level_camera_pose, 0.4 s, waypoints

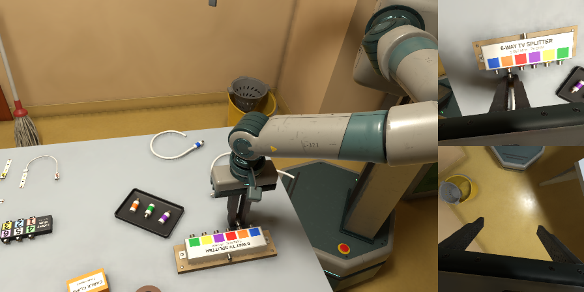R 46 463 1199, 0 100 0, -40 0 -92, 128. L 96 695 488, 0 100 0, -97 0 -23, 12. Camera 719, 6 69 72, 100 -8 0
R511616550500600500460500408128 L524674372500600500403500477012

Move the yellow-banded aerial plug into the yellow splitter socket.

R512616550500600500460500408128 L510668371500600500403500477000
